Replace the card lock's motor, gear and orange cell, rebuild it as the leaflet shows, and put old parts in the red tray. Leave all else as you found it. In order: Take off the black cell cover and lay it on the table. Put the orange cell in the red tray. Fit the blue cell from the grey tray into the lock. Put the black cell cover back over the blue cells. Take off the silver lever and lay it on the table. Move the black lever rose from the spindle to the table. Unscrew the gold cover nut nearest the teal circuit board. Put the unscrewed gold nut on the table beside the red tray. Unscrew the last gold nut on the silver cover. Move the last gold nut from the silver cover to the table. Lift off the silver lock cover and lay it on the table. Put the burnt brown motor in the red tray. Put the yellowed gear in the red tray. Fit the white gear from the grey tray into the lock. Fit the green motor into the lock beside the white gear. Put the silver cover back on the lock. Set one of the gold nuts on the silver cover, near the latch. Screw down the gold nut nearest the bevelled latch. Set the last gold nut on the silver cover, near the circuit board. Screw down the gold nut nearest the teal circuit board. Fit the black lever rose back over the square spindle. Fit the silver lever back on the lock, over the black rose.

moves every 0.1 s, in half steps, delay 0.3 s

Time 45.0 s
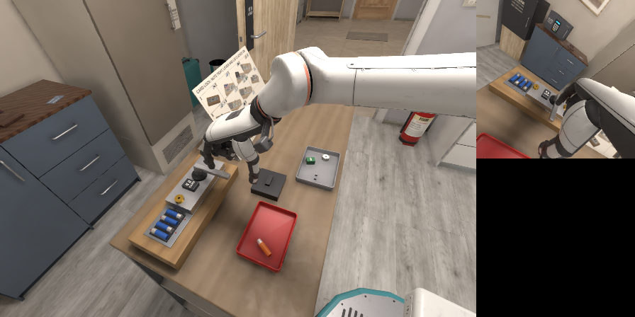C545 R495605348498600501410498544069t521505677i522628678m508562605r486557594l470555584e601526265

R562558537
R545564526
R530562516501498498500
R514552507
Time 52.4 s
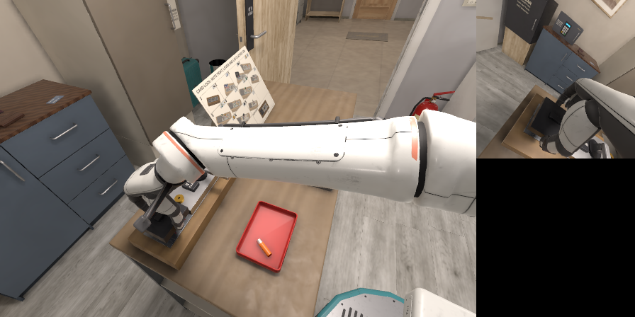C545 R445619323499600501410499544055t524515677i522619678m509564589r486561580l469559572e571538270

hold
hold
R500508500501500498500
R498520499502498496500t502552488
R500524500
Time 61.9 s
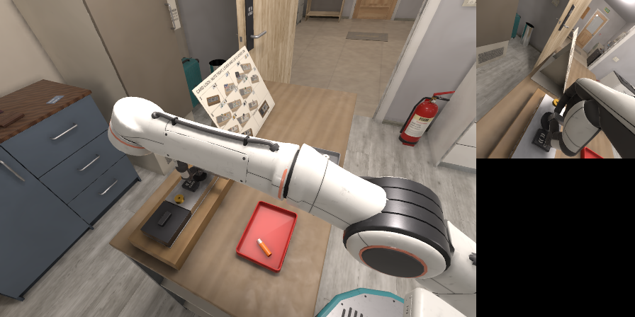C545 R464619361500600500544500590005t524547655i525585657m509561606r486557594l470555585e546567283

Rt503523487i505475485m500499495r500500496l501500496
Rt504526485i506473483m500500495r500500496l501501496
R503494499t504527485i506472483m500500495r500500496l501501496
R503490499m500500495r500500496
R503486499m500500496r500501496l501501497
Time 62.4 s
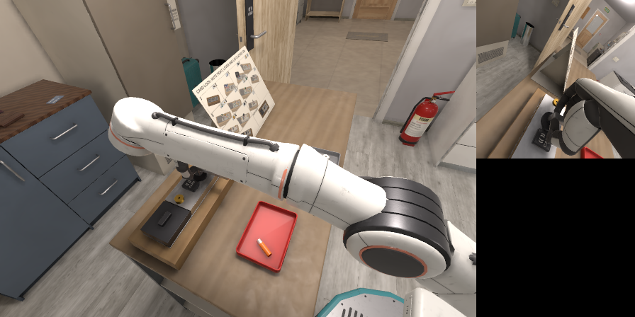C545 R463619361500600500544500590001t524550654i525584656m509561601r486557590l470556581e546567283

R503482499t504528484m500500496r500501496l500501497
R504476497i506473481m500500496r499501496l500501497
R504470497m500500496r499501496l500501497
R504474500500498500500
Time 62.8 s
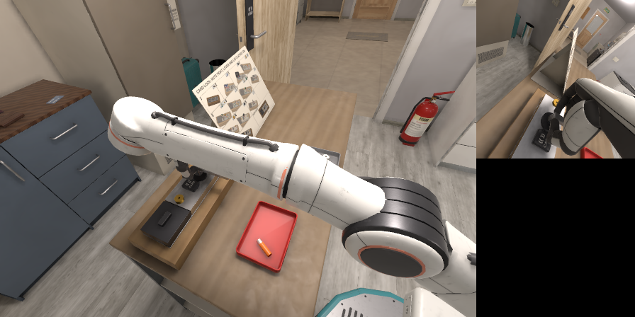C545 R464618361500600500544500590001t524550655i525583657m509561595r486558585l470557577e546567283

R506476506500494500500i506472481m500502498r500502498l500501498
R518474517501490503500
R533484531501486503500
R544496541502482505500m500501499r499502499l500500499
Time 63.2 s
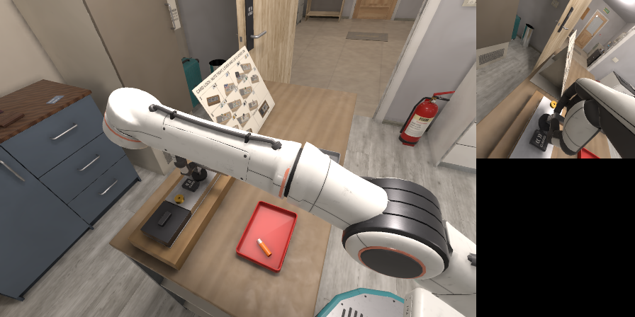C545 R463613361500600501543499590001t524550655i526583657m509561591r486559581l469559574e546566283

R553506550501476507500
R561512560503470508500
R566518567502468510500
R570522569502466510500
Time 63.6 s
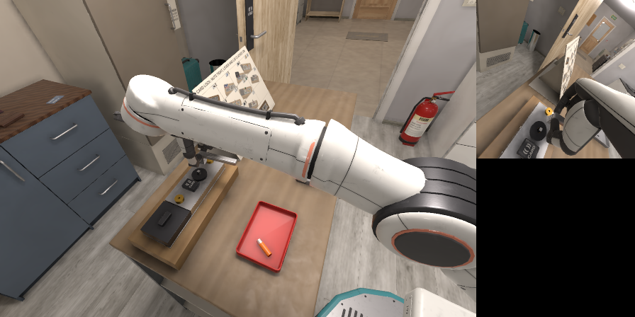C545 R472611370497600501529500596002t524550655i525583657m509564589r485561580l468559572e558552283

R574526573502466510500
R574528571501466512500
R573530572501466512500
R571530571501466512500
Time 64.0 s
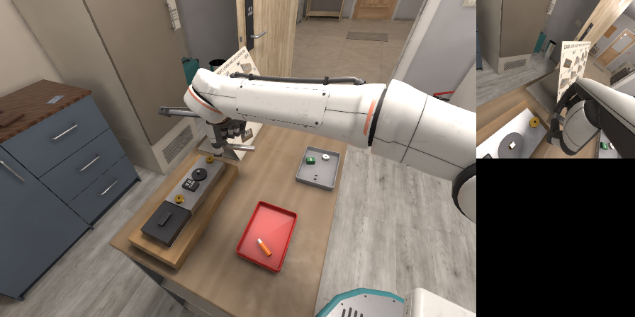C545 R486617384491600500504501600002t524550655i525583657m509564589r485561580l468559572e574541284

R566530567500466509500
R564530563500470509500
R561530564500472509500
R559530563500472509500
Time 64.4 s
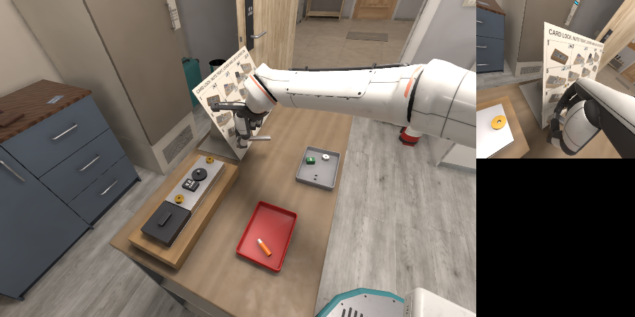C545 R499623397486599496480501598002t524550655i525583657m509564589r485561580l468559572e584539290

R557530559498472508500
R552530552498474508500
R543528543498478508500
R531526532499484506500
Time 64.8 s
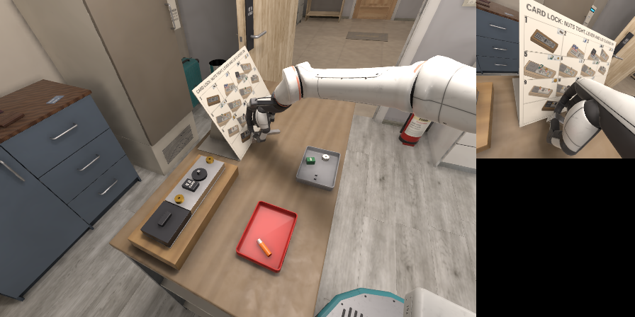C545 R511630411483598491459501591002t524550655i525583657m509564589r485561580l468559572e589544301

R521524520500490504500
R510522507
R503516499
R501506498500500500500
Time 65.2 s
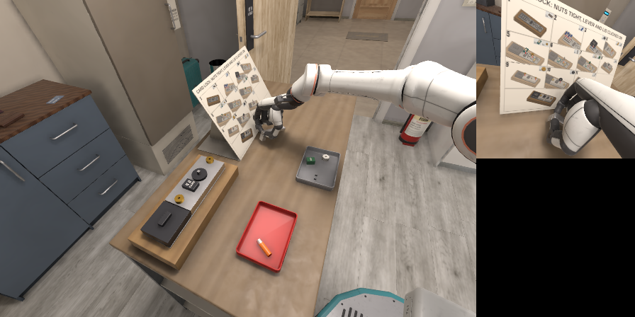C545 R520638419480597486444501583002t524550655i525583657m509564589r485561580l468559572e591551310

hold
hold
Rt504524487i505476484
Rt501510495i502489494
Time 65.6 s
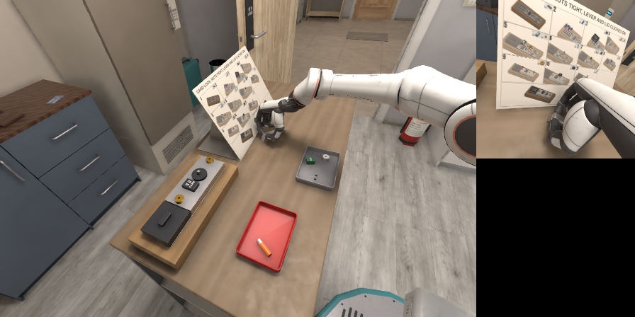C545 R520640420480597486444501583002t524550655i525583657m509564589r485561580l468559572e591552311

R501498498t500499500i499500500
Ri499501500
Rt500498500i500502500
Rt500498500i500502500
R501496498t500496500i499505500m500500501r500500501l500500501
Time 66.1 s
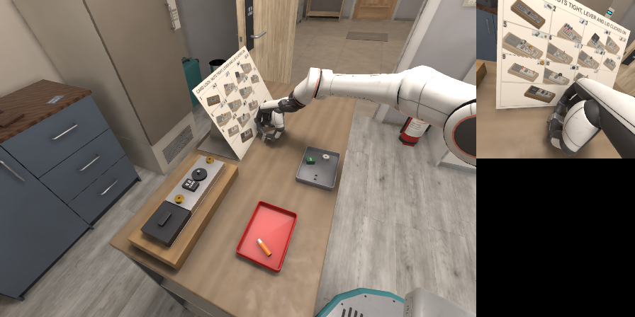C545 R520640420480597486444501583004t524548655i525583657m509564589r485561580l468559572e591552311

R501492498t500490500i499510499m500499507r500500504l500499502
R501480498t499486500i498514499m500497510r500497508l501497507
R500466496i499511499m500498511r500498505l501498505
R490450485501500498500m500500508r500497508l502498507
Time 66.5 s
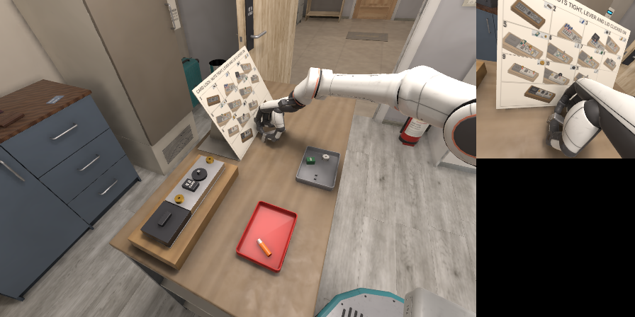C545 R520639420480597486444501583012t524543655i525590657m509563591r485561581l468559573e591551311

R475440471504500497500t500499500m500501506r500498506l501499506
R459440453506500494500
R447444438504500493500r500500503
R442452433504500493500l501500501
